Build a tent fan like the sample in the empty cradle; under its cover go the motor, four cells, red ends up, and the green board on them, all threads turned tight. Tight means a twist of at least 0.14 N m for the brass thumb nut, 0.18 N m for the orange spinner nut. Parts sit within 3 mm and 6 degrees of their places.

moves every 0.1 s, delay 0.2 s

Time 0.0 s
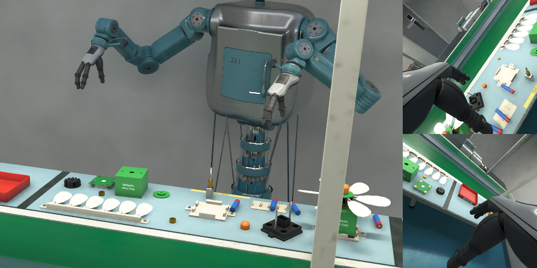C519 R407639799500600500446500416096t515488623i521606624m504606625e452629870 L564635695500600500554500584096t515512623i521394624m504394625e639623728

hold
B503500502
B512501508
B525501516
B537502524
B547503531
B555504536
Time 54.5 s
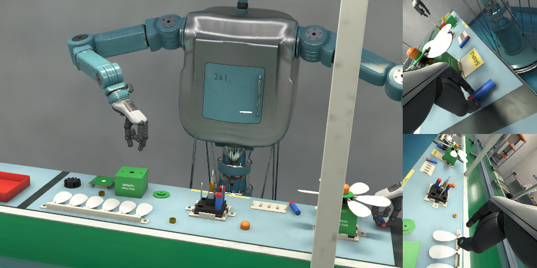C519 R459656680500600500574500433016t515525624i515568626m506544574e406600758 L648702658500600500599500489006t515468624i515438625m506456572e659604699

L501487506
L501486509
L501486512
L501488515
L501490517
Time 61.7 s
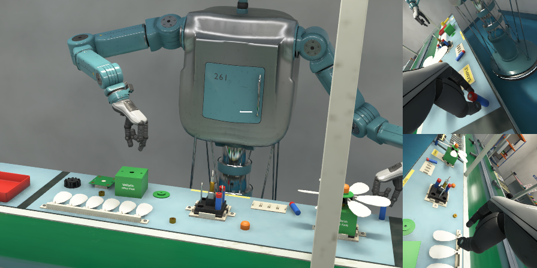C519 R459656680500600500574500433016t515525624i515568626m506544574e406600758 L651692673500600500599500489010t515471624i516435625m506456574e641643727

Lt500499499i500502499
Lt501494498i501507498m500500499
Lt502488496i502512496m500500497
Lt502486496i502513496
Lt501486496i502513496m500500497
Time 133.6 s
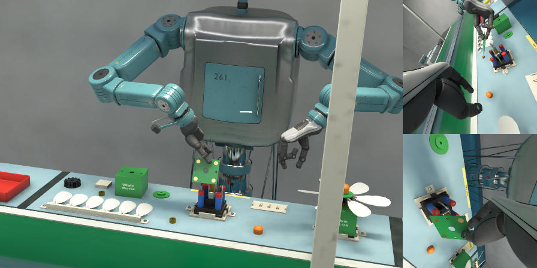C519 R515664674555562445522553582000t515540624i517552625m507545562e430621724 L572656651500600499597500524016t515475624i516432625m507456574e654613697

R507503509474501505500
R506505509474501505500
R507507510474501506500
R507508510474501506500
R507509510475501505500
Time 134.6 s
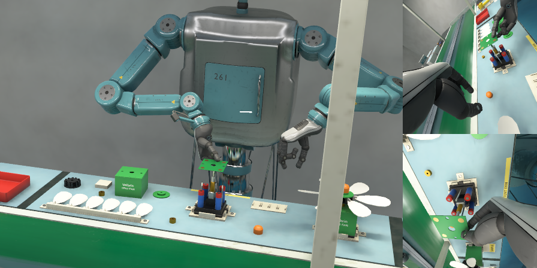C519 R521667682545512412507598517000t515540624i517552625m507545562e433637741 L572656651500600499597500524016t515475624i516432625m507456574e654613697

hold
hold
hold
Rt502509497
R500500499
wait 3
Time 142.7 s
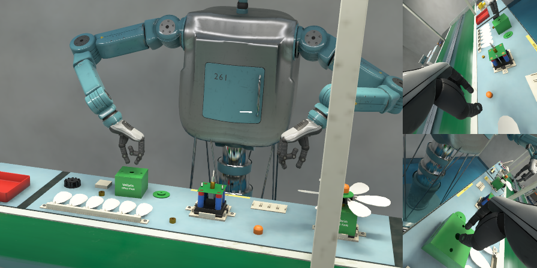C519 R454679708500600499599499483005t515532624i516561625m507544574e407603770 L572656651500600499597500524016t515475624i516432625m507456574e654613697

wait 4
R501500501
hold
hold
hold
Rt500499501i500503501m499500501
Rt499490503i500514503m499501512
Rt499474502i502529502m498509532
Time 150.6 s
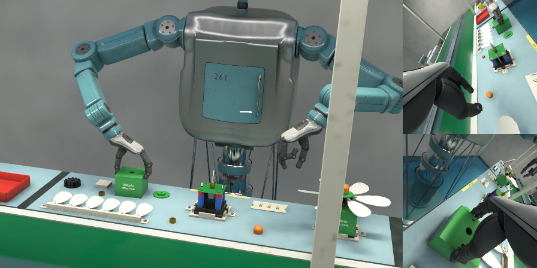C519 R454689708500600500599500484083t515499624i521597625m504597625e409608768 L572656651500600499597500524016t515475624i516432625m507456574e654613697

R531473486500501500500
R539471483
R542470481500501500500
R543471480500502499500
R544472480500502499500
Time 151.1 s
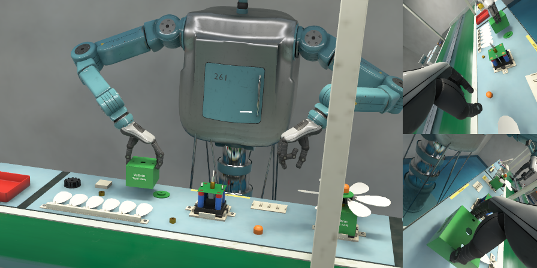C519 R467676701500600501598500482083t515499624i521597625m504597625e410611760 L572656651500600499597500524016t515475624i516432625m507456574e654613697

R544473480500502500500e515512463
R545474480500502500500
R545474480500502499500
R545475480500502499500
R545476479499502500500
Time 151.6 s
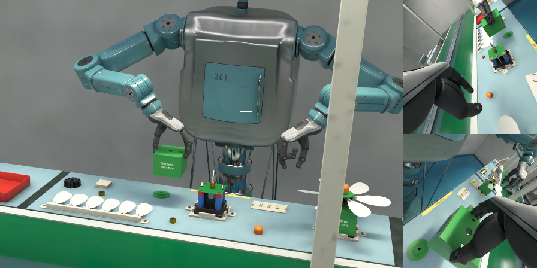C519 R490661689500600501598500479083t515499624i521597625m504597625e418618740 L572656651500600499597500524016t515475624i516432625m507456574e654613697

R545478480
R542481482500501499500
R535487484500501499500
R525496488
R516506493
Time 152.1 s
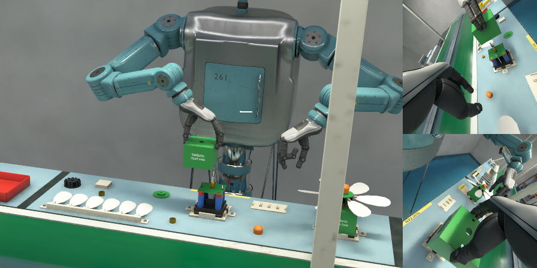C519 R512650678501600501597500476083t515499624i521597625m504597625e433620720 L572656651500600499597500524016t515475624i516432625m507456574e654613697

R507518497
R502528500
R499533500
R499533500
R500528500
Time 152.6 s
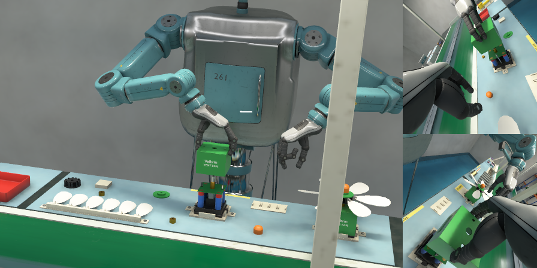C519 R518658675501600500597499476083t515499624i521597625m504597625e437625720 L572656651500600499597500524016t515475624i516432625m507456574e654613697

R500520500
R500510500
R500503501
hold
hold
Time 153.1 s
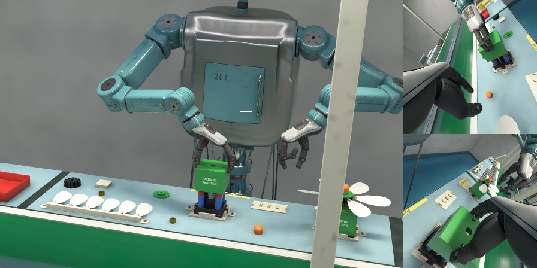C519 R518669675501600500597499476083t515499624i521597625m504597625e438628722 L572656651500600499597500524016t515475624i516432625m507456574e654613697

R500505500499500501500
R501511500
R501515500
R500517500
R500519500
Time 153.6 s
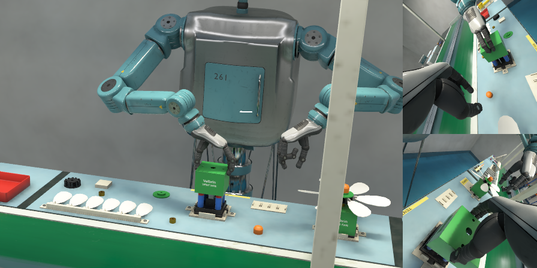C519 R518672675500600499597500476083t515499624i521597625m504597625e439630723 L572656651500600499597500524016t515475624i516432625m507456574e654613697

R500520501
R500520500
R500518500
R500515500
R500512500
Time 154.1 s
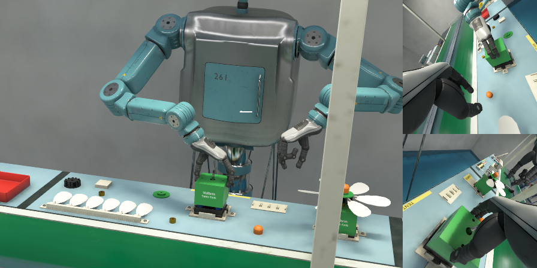C519 R518682675500600500597500476083t515499624i521597625m504597625e440633725 L572656651500600499597500524016t515475624i516432625m507456574e654613697

R500507500
hold
R500500500
hold
R500500500500500501500
hold
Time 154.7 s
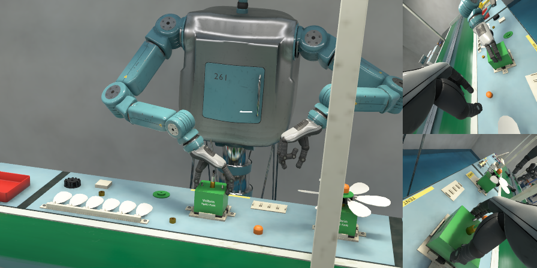C519 R518686675500600499597500476083t515499624i521597625m504597625e441634726 L572656651500600499597500524016t515475624i516432625m507456574e654613697

hold
Rt501507501i500495501m500497500
Rt500501500i500500501m500500501
Rt500499500i500501500m500501500
Rt500499500i500501500m500502500
Rt500498500i500502500m500502500
Rt500498500i500503500m500503500
Rt500492499i500506499m500507500
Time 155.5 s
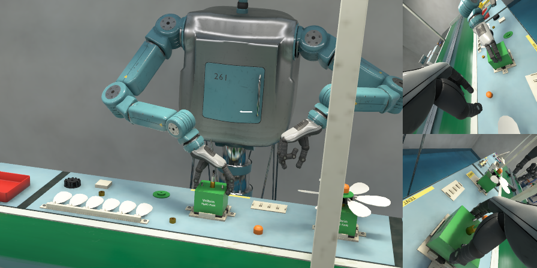C519 R518686675499600499597501476087t516496624i521599625m504599625e441634726 L572656651500600499597500524016t515475624i516432625m507456574e654613697

Rm500505500
hold
Rt500499500
hold
hold
hold
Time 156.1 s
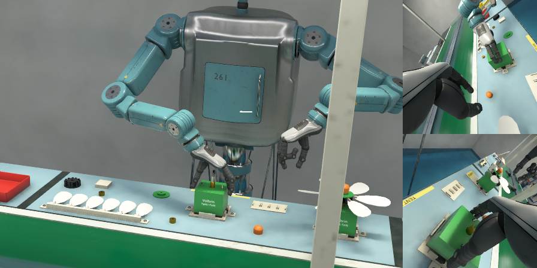C519 R518686675499600499597501476096t515488623i521605624m504605626e441634726 L572656651500600499597500524016t515475624i516432625m507456574e654613697

hold
R500497500
R500491500
R500487500
R500486501
R500489500
R500494500
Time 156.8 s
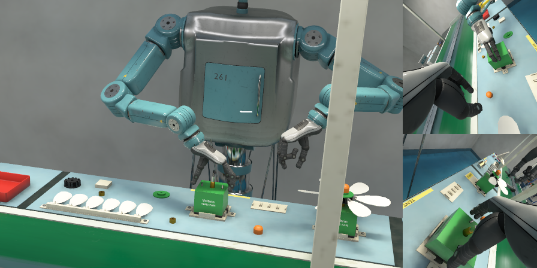C519 R518682675499600499597501476096t515488623i521605624m504605626e440633725 L572656651500600499597500524016t515475624i516432625m507456574e654613697

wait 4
Ri501500500
Ri502500500m501501500
Rt500499500m502501500
Ri502501500m502501500
hold
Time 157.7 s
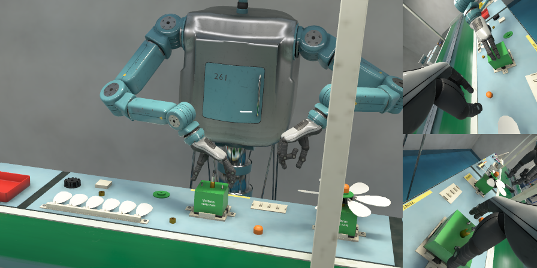C519 R518680675499600499597501476096t516488623i523604625m505606626e440632725 L572656651500600499597500524016t515475624i516432625m507456574e654613697

hold
hold
hold
R495495496t500507502i500492501m500495500
R489491491t500513501i500487501m500489500
R480491484500501500500t500514501i500487500m500489500
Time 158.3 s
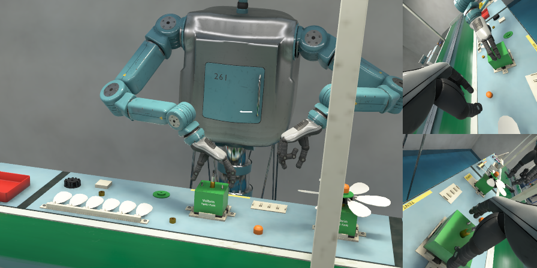C519 R517680675499600499597501476096t516489623i524603625m506605626e440632725 L572656651500600499597500524016t515475624i516432625m507456574e654613697

R473496478500502500500t499510500i500489500m500489500
R466501473500503500500t499510500i500488500m500489500
R462506471501503500500t500511500i500488500m500488500
R462512470501503500500t500510500i500489500m500488500
R466518473500503500500t500510500i500488500m500488500
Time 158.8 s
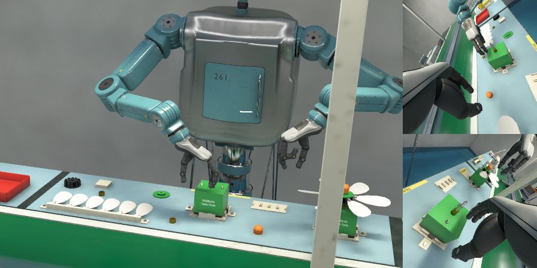C519 R502678664499600500596501472060t515508625i524582625m506586626e435628724 L572656651500600499597500524016t515475624i516432625m507456574e654613697

R474523479t500509500i500495500m500488500
R482525486500501500500t500509500i500495500m500494500
R491524493t500503500i500497500m500495500
R496519497t500504500
R499511499t500503499m500497499
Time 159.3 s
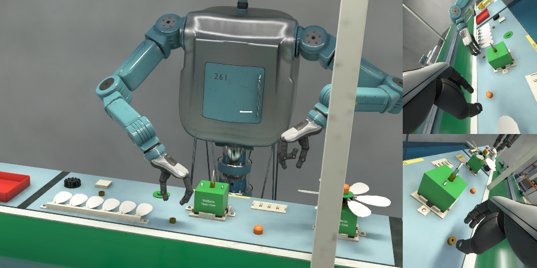C519 R489690655500600501595500470035t515521625i524571626m506572626e438629723 L572656651500600499597500524016t515475624i516432625m507456574e654613697

R500504500t501508498i500496499m500496498
Rt500502500i500499500m500499500
hold
hold
R500506500t500499500i500501500
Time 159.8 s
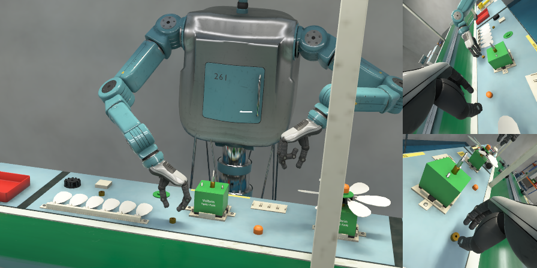C519 R489693654500600500595500470028t515525624i524568625m506569625e439630723 L572656651500600499597500524016t515475624i516432625m507456574e654613697

R500513500
R500518500
R500519500499500500500e505504500
R500518500
R500514501
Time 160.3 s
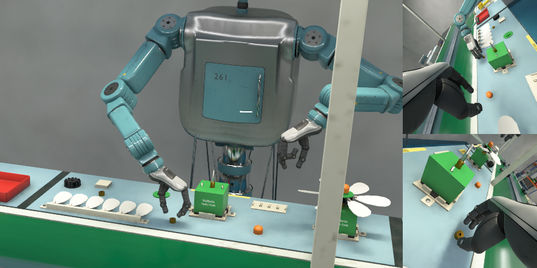C519 R489699654500600500595500470029t515525624i524569625m506569625e441632723 L572656651500600499597500524016t515475624i516432625m507456574e654613697

R500508500
hold
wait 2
Rt500505500i500495500m500495500
hold
Rt500505500i500495500m500495500
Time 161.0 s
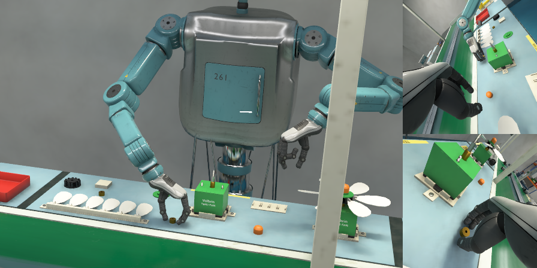C519 R489703654500600500595500470029t515525624i524569625m506569625e443633722 L572656651500600499597500524016t515475624i516432625m507456574e654613697

Rt500504500i500495500m500495500
Rt500504500i500495500m500495500
Rt500504500i500495500m500495500
Rt500499500i500499500m500494500
Rt500503499i500498499m500499499
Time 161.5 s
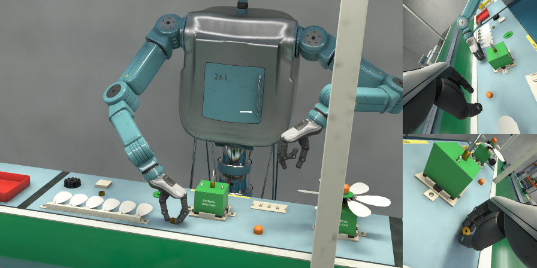C519 R489703654500600500595500470015t515531625i524561626m506561626e443633722 L572656651500600499597500524016t515475624i516432625m507456574e654613697

Rt500507498i499497499m500498498
Rt500510498i499497499
R501495500t501508498
R501485501i499496499m500497499
R504472502500503500500
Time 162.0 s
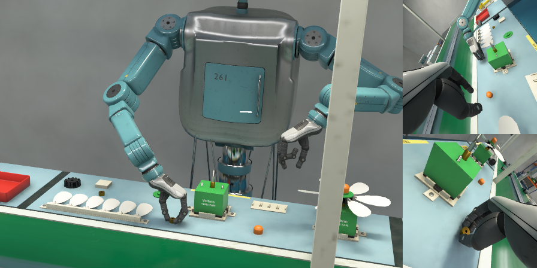C519 R489703655500600500595500470012t515532624i524561625m506559625e443633723 L572656651500600499597500524016t515475624i516432625m507456574e654613697

R509461505500507499500
R517454509500510499500
R524453513500512500500t500508498i500495498
R530456516500514500500t500509497i499494498m500496498
R535461519501515500500t500510497
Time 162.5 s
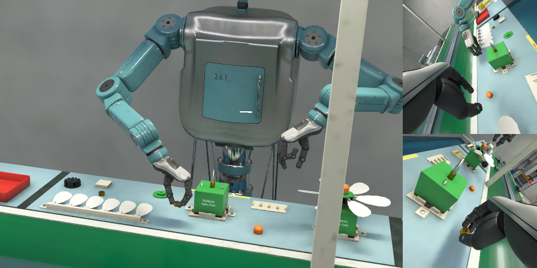C519 R494685657500600499591500460012t516532624i524561626m506559625e435628726 L572656651500600499597500524016t515475624i516432625m507456574e654613697

R539466521501516499500
R542472523500515499500
R540483522500513499500
R536495520501511500500
R528509515501508500500
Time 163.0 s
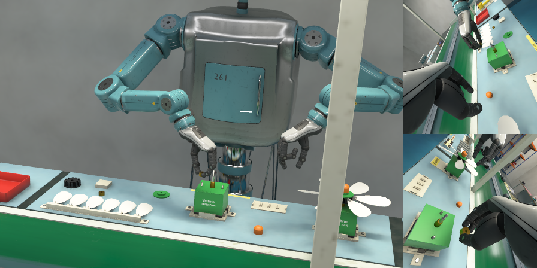C519 R514667667500600499578500437012t515533624i524560625m506559625e439631724 L572656651500600499597500524016t515475624i516432625m507456574e654613697

R520521510500506500500
R511527506500504500500
R505526503
R501519502
R500509500
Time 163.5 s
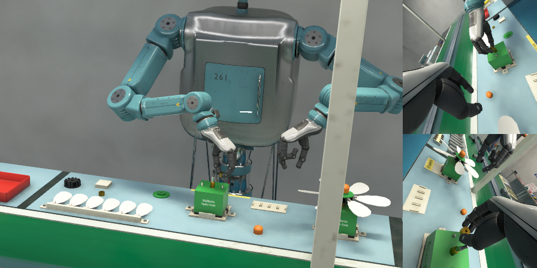C519 R525675672499600500569500428012t515533624i524560625m506559625e447638726 L572656651500600499597500524016t515475624i516432625m507456574e654613697

hold
hold
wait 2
R499502500501501498500
R498505500502501497500
R498507500502500498500
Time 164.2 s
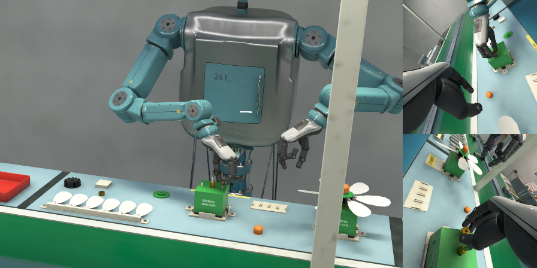C519 R526678672500600500570500428012t515533624i524560625m506559625e447639727 L572656651500600499597500524016t515475624i516432625m507456574e654613697

R499507500
R500505500
R500503500
hold
hold
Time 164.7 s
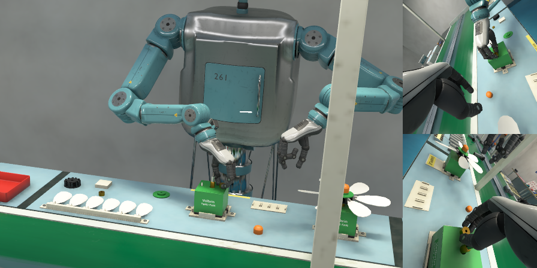C519 R525681672502600502569500428012t515533624i524560625m506559625e446639728 L572656651500600499597500524016t515475624i516432625m507456574e654613697

R500500500t502515495i499491497m499494498
R500500500501504500500t502517495i499490497m499493498
R500500500501523500500t502517494
R500500500500543500500m500493497
R500500501499553500500e538527521
R500500501499556500500
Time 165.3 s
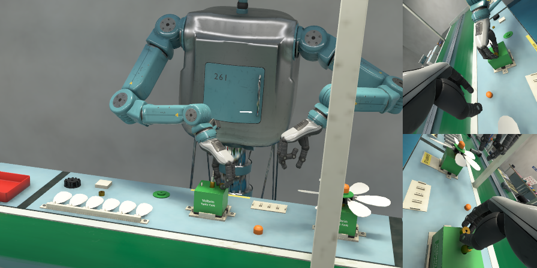C519 R525681672503600502553501415010t515534624i525559625m506558625e452644732 L572656651500600499597500524016t515475624i516432625m507456574e654613697

R500500500499556500500
R500500500500556500500e559512509
R500501501500556500500e555502497
R500501501500553501500e544493484
R500500501500534501500
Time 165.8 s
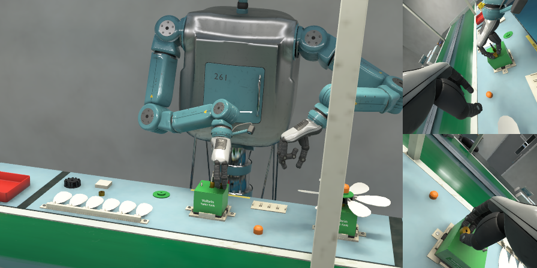C519 R525681672504600499458500409010t515534624i525559625m506558625e478652736 L572656651500600499597500524016t515475624i516432625m507456574e654613697

Re509496492
R499500500500502500500
hold
R500500500
R500500499501500501500t501508498i499495499m500497499
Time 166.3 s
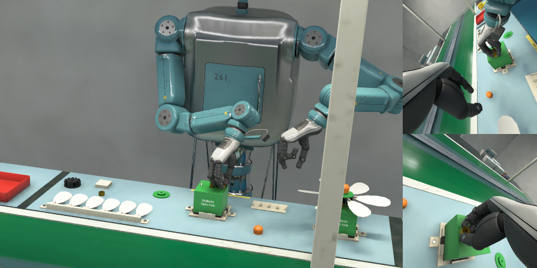C519 R525681673502600497425500433010t515534624i525559625m506558625e485650732 L572656651500600499597500524016t515475624i516432625m507456574e654613697

R500499499502499502500t500499500i500500501m500499500
R500498498502487502500i500501500m500501500e486495489
R500499498501467501500t500499500i500502500m500502500e460494487
R499500499501451500500t500499499i500502499m500503499
R500500500501445500500t500498500i500503500m500503500
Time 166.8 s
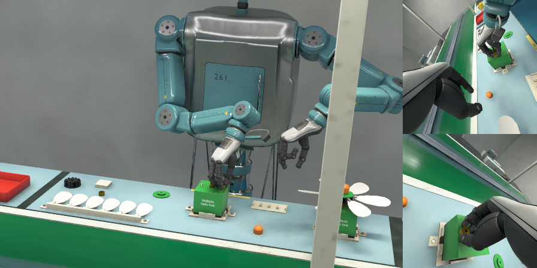C519 R525681672500600499435499424013t515531624i525560626m506559625e478649729 L572656651500600499597500524016t515475624i516432625m507456574e654613697

R501500500500444500500i500503500
R501499500500444499500i500502500
R501499501500444499500i500502500m500502500
R500499501500444499500i499501500m500502500
R500499500500456499500
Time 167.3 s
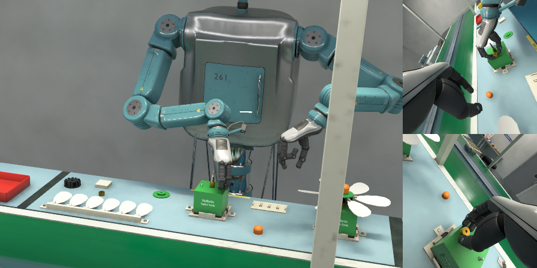C519 R525681672499600500526500403019t516529624i525564626m506562625e451641727 L572656651500600499597500524016t515475624i516432625m507456574e654613697

R500499499500478498500m500501500
hold
hold
R500499500500500500500
R500500500t500502500i500496500m500498500
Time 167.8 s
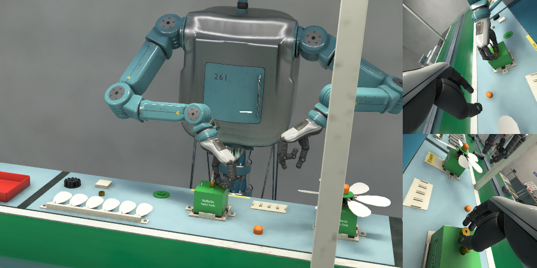C519 R525681672501600499569499427021t516529624i524565626m506564625e443634723 L572656651500600499597500524016t515475624i516432625m507456574e654613697

R500501500i500498500m500499500
R500502500501503501500t500508498i499496499m500497499
R500501500501521501500t499503500i500498500m500497500
R500501500500542500500t500505499i500496499m500498499e525524514
R500500500499554500500t501510497i499493498m500496498
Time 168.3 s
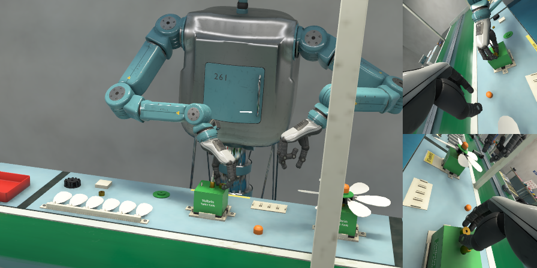C519 R525682672499600501560501420014t515532624i524562625m506562625e445636724 L572656651500600499597500524016t515475624i516432625m507456574e654613697

R500499499499556500500t503516495i498491497m500494497
R500499499500556500500e553522509
R500499499499556500500t504516495i498491497m500493498
R499499499499556501500e558508502
R499499499499553501500
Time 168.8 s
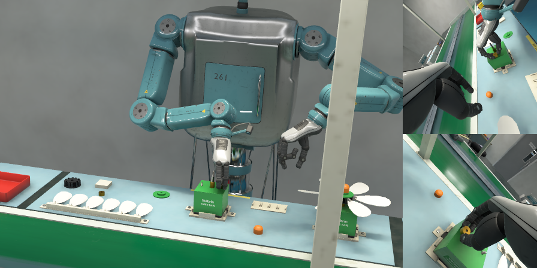C519 R525682672501600501467501405012t514533624i523560625m506560624e469648730 L572656651500600499597500524016t515475624i516432625m507456574e654613697

R500499500500534501500t503516495i499491497m500495498
R500499500500513501500t503515495i499492497m500496498
Rt503511497i499494498m500498499
Rt502508498i499495499m500499500
Rt502509497
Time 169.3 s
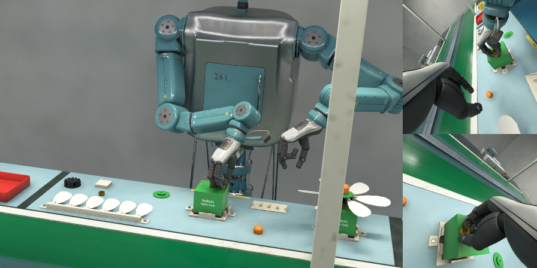C519 R525681672500600500426500433012t515532624i524560625m507560625e485649729 L572656651500600499597500524016t515475624i516432625m507456574e654613697

Rt501505498i499497499
Rt500501500i500500499m500499500e501501503
R500498499500487500500t500499500i500501499m500501499e485499497
R500498499500466500500t500499500i500502500m500502500e460496491
R500500500500451500500t500499499i500503500m500503499
R500501501501445500500m500502500e441489493
R500500501501444499500
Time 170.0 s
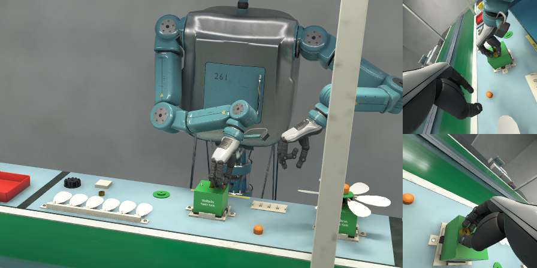C519 R525681672500600500450500414017t515529624i524561625m507561625e472648728 L572656651500600499597500524016t515475624i516432625m507456574e654613697

R500500501501444499500
R500500501501444499500
R501500501501444500500t500500501i500501500m500501500
R500499500500457499500m500501501
R500499500500478498500m500502501
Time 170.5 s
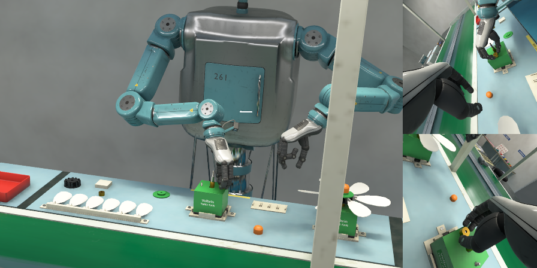C519 R525681672499600500545501411019t515529623i524564625m507563624e446636724 L572656651500600499597500524016t515475624i516432625m507456574e654613697

hold
hold
R500500500500500500500
Rt500503500i500499500m500497500
R500501500t500504500i500497500m500496500
R500502500500504500500m500496500
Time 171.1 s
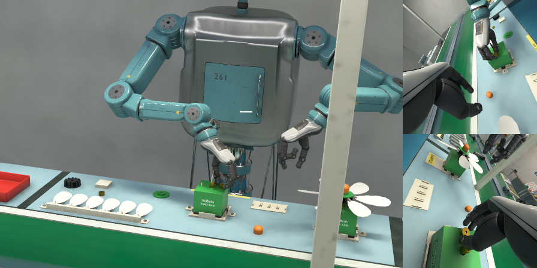C519 R525681672500600500569500428019t515530624i524564625m507564625e443633722 L572656651500600499597500524016t515475624i516432625m507456574e654613697

R500502500500522500500t500502500i500501501m500499500
R500501499500542501500t501506498i499500500m500498499
R500500500500553500500t502513496i499496499m499495498
R500500500500556500500t502517494i499493497m499493496e547528513
R501499499499557500500
